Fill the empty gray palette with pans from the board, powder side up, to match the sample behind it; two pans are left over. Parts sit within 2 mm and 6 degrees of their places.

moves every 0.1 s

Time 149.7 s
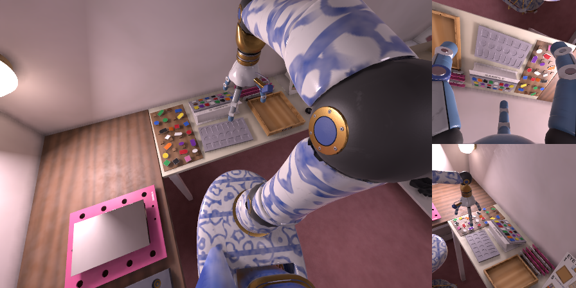C561 R521602351500600500400500491142t500418647i571541647m429541647e534527271

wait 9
R499500500
R493502497500504500500
R485504494500507500500
R479505491500510500500
R477505491500512500500
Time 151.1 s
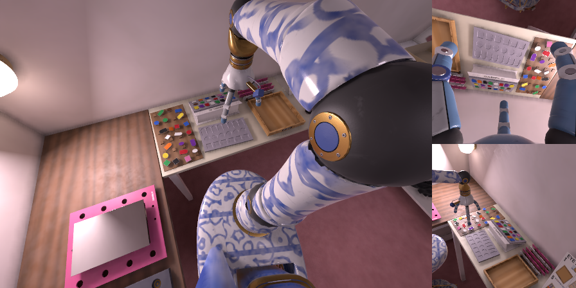C561 R515603348500600500400500501142t500418647i571541647m429541647e533527270

R475506490500512500500
R475506490500512501500
R478505491500511501500
R483504493499509500500
R490502496499505500500
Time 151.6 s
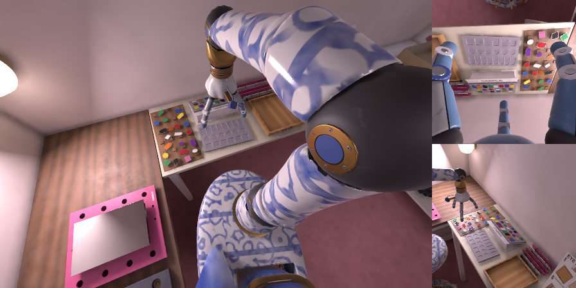C561 R503606344500600500402500522142t500418647i571541647m429541647e532527269

hold
R500500500
hold
B500500501
B502499507
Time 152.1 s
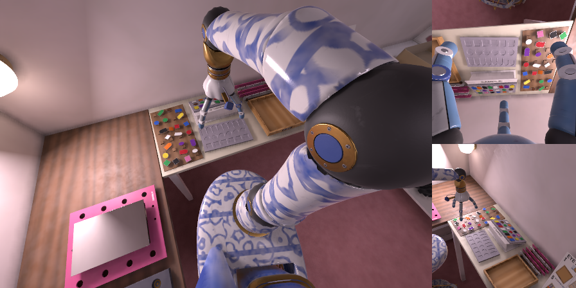C561 R502606343500600500403500523142t500418647i571541647m429541647e532527270

B505499519
B508498532
B511497545
B515496556
B517496564
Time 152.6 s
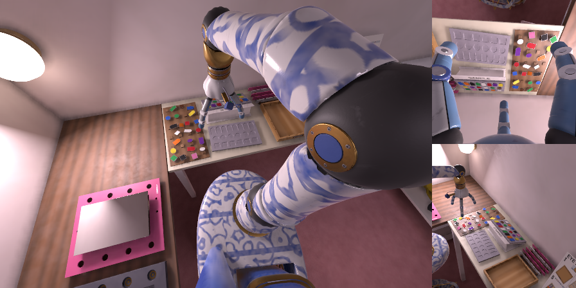C561 R502606343500600500403500523142t500418647i571541647m429541647e532527270

B518495570
B519495574
B519495573
B519496572
B518496568
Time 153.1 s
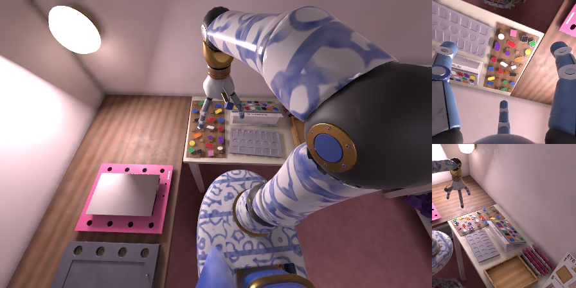C561 R502606343500600500403500523142t500418647i571541647m429541647e532527270

B515496560
B513496551
B510497538
B507498526
B503499513
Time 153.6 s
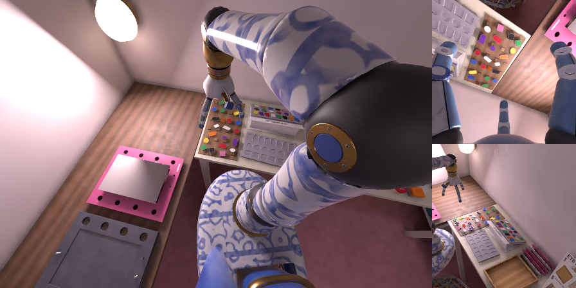C561 R502606343500600500403500523142t500418647i571541647m429541647e532527269

hold
hold
hold
R499510502500506500500
R499521503500513500500
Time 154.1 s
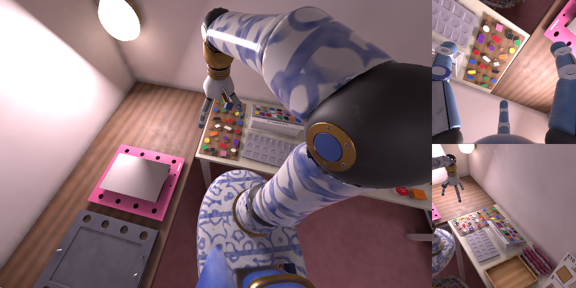C561 R502608344500600500404500527142t500418647i571541647m429541647e532527270

R498528504500518500500
R498532504500522500500
R498534505501523500500
R498533505501521500500
R498528504500519500500
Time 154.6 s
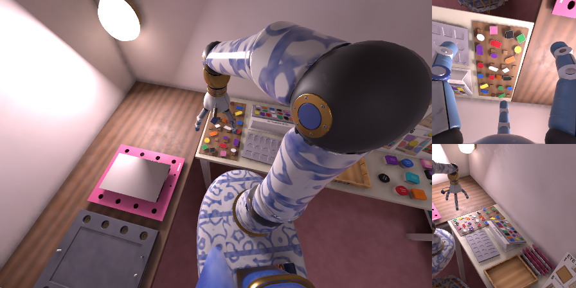C561 R501625346500600500421500561142t500418647i571541647m429541647e531528279

R498523503500515500500
R499513502501509500500
hold
hold
hold
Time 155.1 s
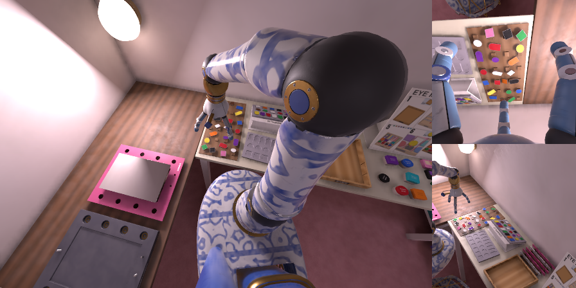C561 R500632347500600500431500573142t500418647i571541647m429541647e530528283

hold
R502505501500504500500t500505500i495497500m505497500
R504510501500508500500t500511500i491495500m509495500
R506512501500511500500t500511500i490494500m510494500
R507511502500513500500t500509500i491495500m509495500
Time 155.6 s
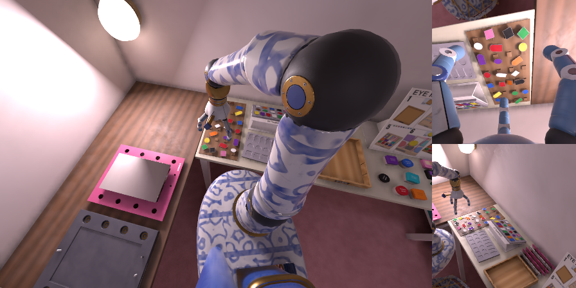C561 R502636347500600500441500581124t500430647i561535647m439535647e530529285

R507511502500515500500t500507500i491495500m509495500
R508511502501516500500t500505500i491495500m509495500
R509511502501518500500t500505500i491495500m509495500
R509511502500519500500t500506500i491495500m509495500
R509511503500520500500t500508500i491495500m509495500
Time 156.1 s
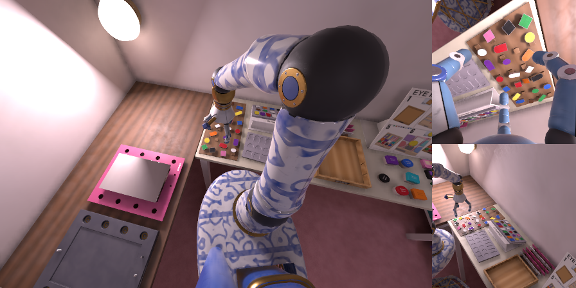C561 R506642349500600500471500596097t500439647i547527647m453527647e530530288

R510512503501521500500t500508500i490494500m510494500
R511511502501522500500t500508500i490494497m510494497
R511511502500522500500t500508499i490494492m510494492
R510511503500522500500t500508499i490494488m510494488
R510511503500523500500t500509498i490494489m510494489
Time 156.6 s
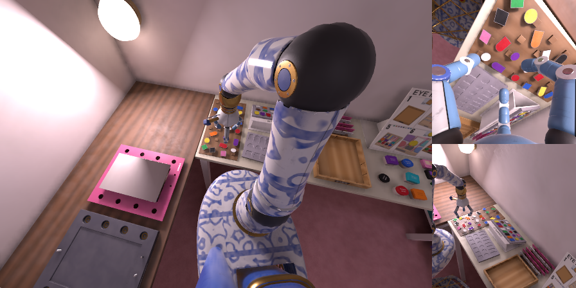C561 R512648350500600500513500599062t500453646i530518637m470518637e530531292

R511511503501523500500t500511493i491495493m509495493
R511512503501523500500t500512489i497498497m503498497
R511512503500523500500t500512489i497498499m503498499
R510511503500522500500t500510493i498499500m502499500
R510511502500521500500t500505500i497499499m503499499
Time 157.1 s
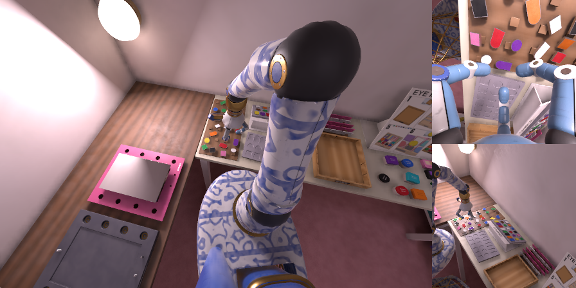C561 R518655352500600500553500585040t500471633i524514633m476514633e530532297

R510511502500520500500i491495496m509495496
R509511503501519500500t500496501i499500500m501500500
R509511502501518500500t500500497i502501501m498501501
R508511502500518500500t500504497i503501502m497501502
R508511502500516500500t500504498i502501501m498501501
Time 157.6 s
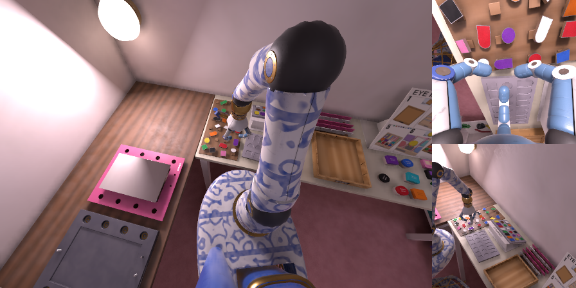C561 R523661353500600501580500561036t500472633i522513632m478513632e530534302

R506511502500514500500
R506511501500512500500
R504511501501508499500
R503511500501505499500
R501512500500503500500
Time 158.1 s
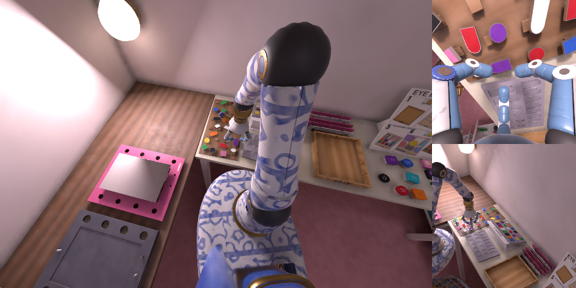C561 R525667354500600501589499546037t500473632i523513633m477513633e528537307

R501512500
R500511500
R500510500
R500507500
hold
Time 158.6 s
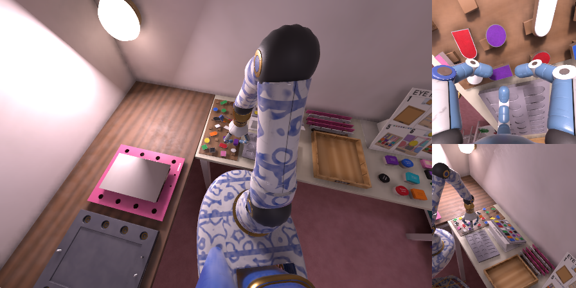C561 R525673353500600501589500546037t500473632i523513633m477513633e528540311

hold
hold
R500505499
R500510497
R500511498
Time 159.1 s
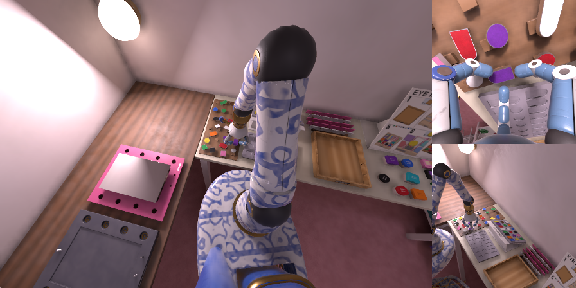C561 R525675353500600501589500546037t500473632i523513633m477513633e528541313

R500508499
R500505500
hold
hold
R500499500500501500500
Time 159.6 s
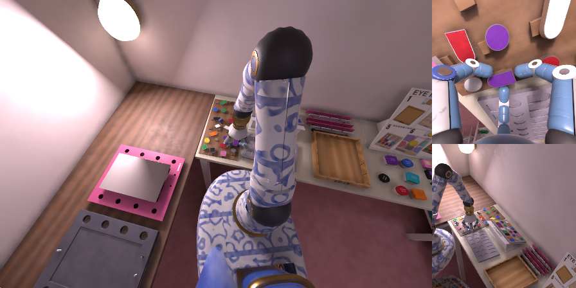C561 R525677353500600501589500546037t500473632i523513633m477513633e527542315

hold
hold
Rt500503500i498499500m502499500
Rt500505500i496497500m504498500
hold
Rt500503500i496498500m504497500
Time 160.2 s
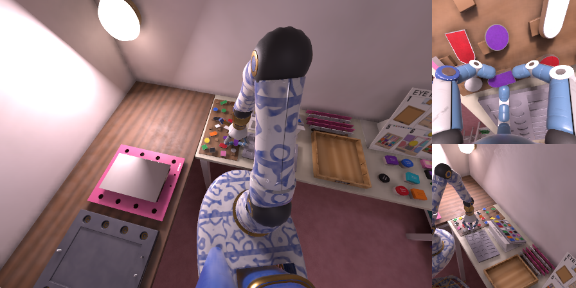C561 R525677353500600501589500545029t500478632i519511633m480512633e527542315

Rt500503500i495498500m504497500
Rt500499500i498499499m502499499
Rt500501498i496498497m504498497
Rt500503497i494496495m507496495
Rt500505497
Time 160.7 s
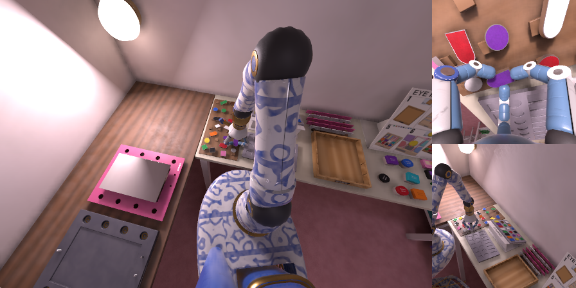C561 R525677353500600501589500545025t500478632i516509631m482511632e527542315

Rt500506498i495497498m507495496
hold
Ri497499500m506494496
Rt500505497
R501499500m506493495
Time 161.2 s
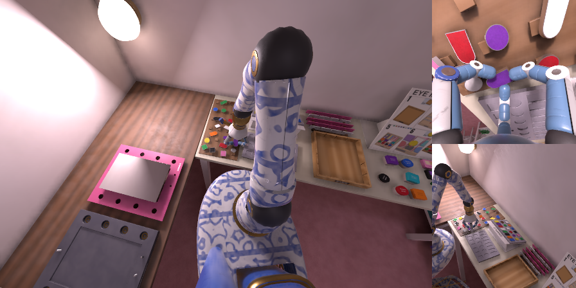C561 R525677353500600501589500545024t500478632i515508631m482511632e527542315

R501494500
R501489500500498500500
R506489499500490500500
R513492498500481500500
R520496496499472500500t500506497m506492496
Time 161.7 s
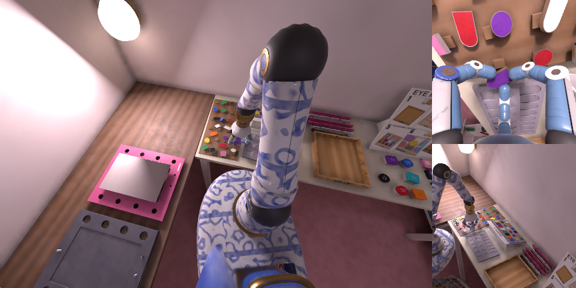C561 R529673352500600501578500562024t500478632i515508631m482511632e531539311

R526498494499466500500
R529500493500463500500
R529500493500463500500m506491495
R528500492500463500500
R529500491500463500500
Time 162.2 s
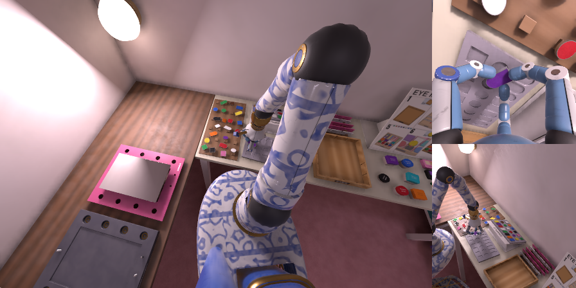C561 R545672348499600501520499598024t500478633i515508631m482511633e543538309

R529500492500463499500
R528500492499463499500i499499500
R527500492499463500500
R529499493500462500500e528502489
R529499494500463500500
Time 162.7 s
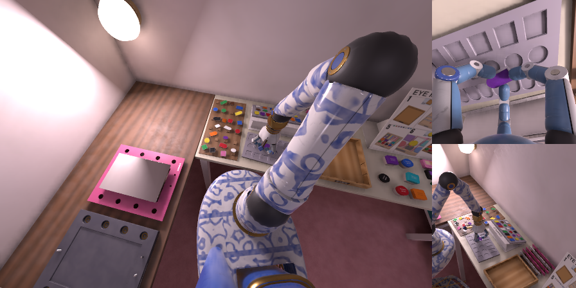C561 R560672344500600500451499587024t500478633i515508632m482511633e557539304

R529500494499463500500
R529500496500463500500
R529500498500463500500
R529501500500463500500
R529503501500462499500t500506496i500499500
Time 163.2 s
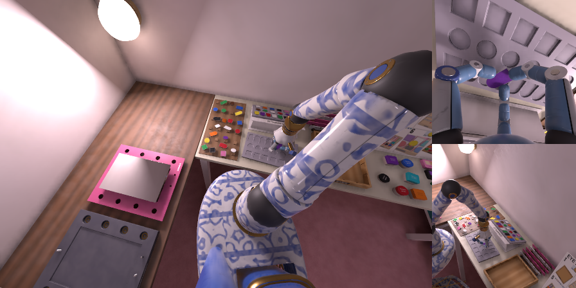C561 R576673343499600500406499535024t500478633i515508632m482511633e571542299

R529504503500463499500
R527505505500464500500
R522505506500469500500
R515503505500476500500
R508501502500487499500
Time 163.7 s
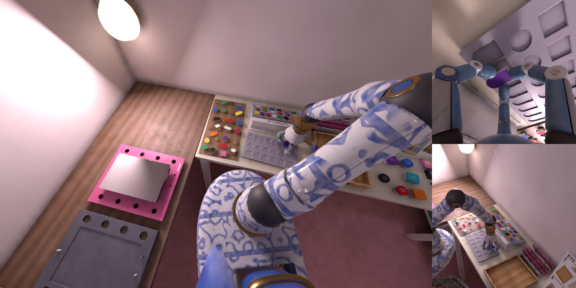C561 R588675345499600500402499479024t500478632i515507632m482511633e583548296

hold
R500500500t500505496i501501500m505493495
R499500500500500500500t500503498i501502501m503495497
Rt500502499i499501499m503496498
R500500500t500503499
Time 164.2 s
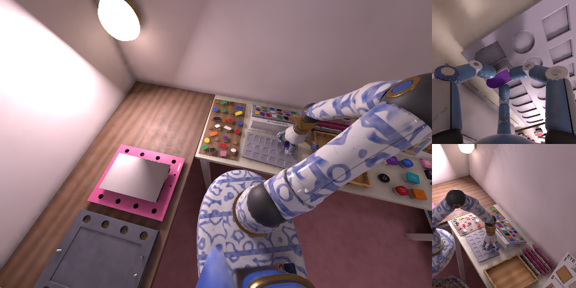C561 R588675345500600500403500478025t500477632i515509632m482511633e583548296

R502501497501501500500
R502502494501502501500
R502502495501502501500
R501503498
R500504500
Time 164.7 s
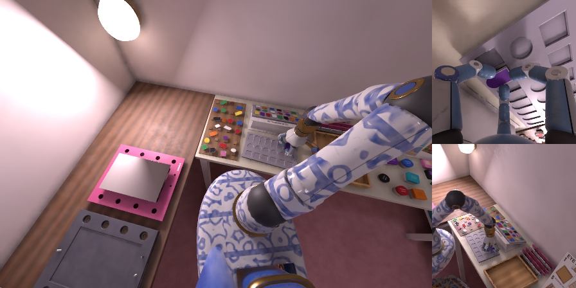C561 R589676344499600501402499480024t500478633i515509631m482511633e584548295

R500505500
R500504500
Rt500503498i501500500m502496498
Rt500504498i499499500m503496498
Ri498499499m504495497
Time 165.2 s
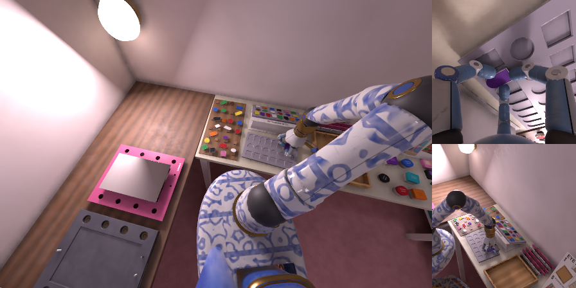C561 R589678344499600501402499480024t500478632i515508631m482511633e584549296

Rm503496498
Rt500501499i500500499m501499499
R500500500t500499500i501500500m499500500
R500499500t500498500i502501500m499501500
R500497500t500497500i503502500m498501500
